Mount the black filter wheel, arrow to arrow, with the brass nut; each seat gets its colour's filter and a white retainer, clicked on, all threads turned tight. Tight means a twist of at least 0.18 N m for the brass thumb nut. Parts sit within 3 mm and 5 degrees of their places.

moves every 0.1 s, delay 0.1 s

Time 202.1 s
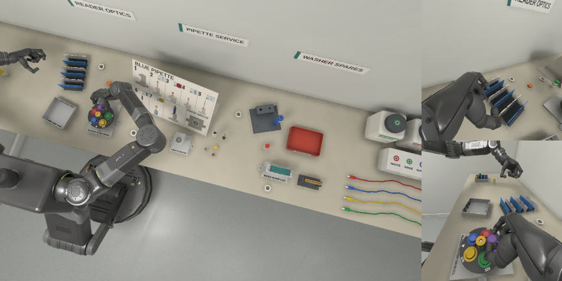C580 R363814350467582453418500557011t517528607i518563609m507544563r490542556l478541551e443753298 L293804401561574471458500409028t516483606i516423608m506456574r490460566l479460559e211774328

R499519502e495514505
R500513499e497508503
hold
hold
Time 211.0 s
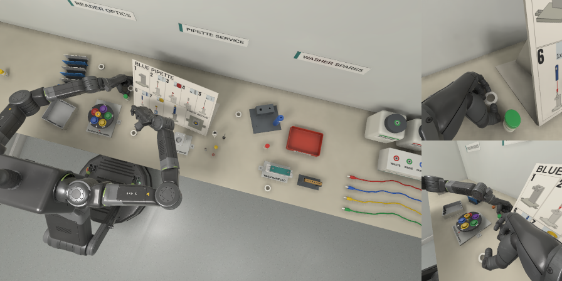C580 R409803330437574478466500594029t516516607i516577607m507544574r490540566l479539560e461755243 L394840384547585476452501412016t517475606i517433607m506456570r490460562l479460556e285791348

L495472499t500495498m500500497r500500497l500500498
L488458497500501500500t500497499i501506499m500500497l500500498
L475456493500502500500t499499499i500504499m500500497r500499498l500499498e470481512
L459466487500503500500m500499498e455485510
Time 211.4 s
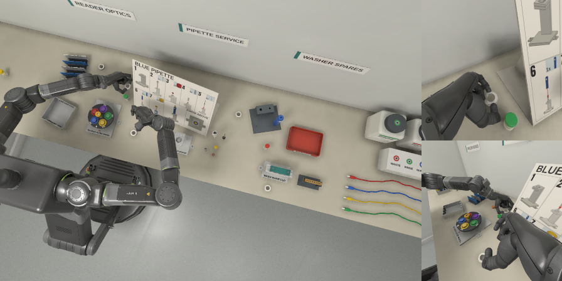C580 R409803330437574478466500594029t516516607i516577607m507544574r490540566l479539560e461755243 L392828383547585475452501412016t517475607i517433608m506456566r490460559l479460554e282788350

L447482482500504500500t500498499i501505498
L444492475500505500500t500497499i501506498r500499499
L447498468500505500500t500496498m500500499l500499499
L453500460499504500500i501507497r500499498
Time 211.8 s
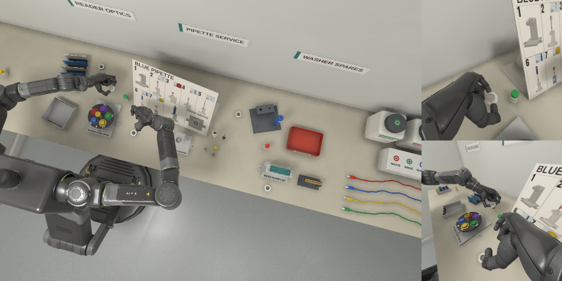C580 R409803330437574478466500594029t516516607i516577607m506544574r490540566l479539560e461755243 L372821376546585474448502415016t517475607i517433608m506455565r490459558l479459553e262785352

L460500454499504500500t500495498l500499499e456503488
L467500452499504500500m500499499r499499498l500500499e464502488
R499499499 L474500456e473503489
L480500462499502500500e480504491
